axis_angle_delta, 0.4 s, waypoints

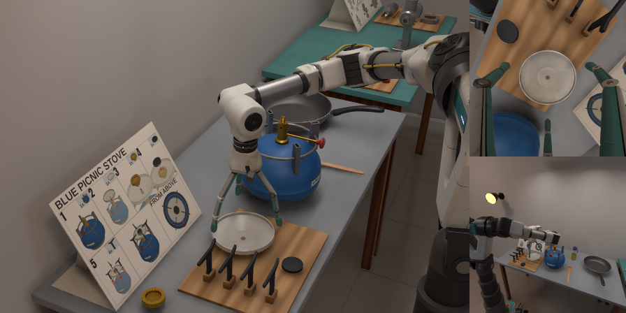R 473 -266 98, 0 0 -100, 98 -22 0, 175, tips 0 -96 199, 83 48 200, -84 48 199. Base. Camera 309 1016 1089, 12 -84 -53, -99 -15 1

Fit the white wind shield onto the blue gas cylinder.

position: 0.0 -0.1 -6.0; index: 0.0 0.0 0.0; middle: 0.0 0.0 0.0
base: 0.0 0.0 0.0
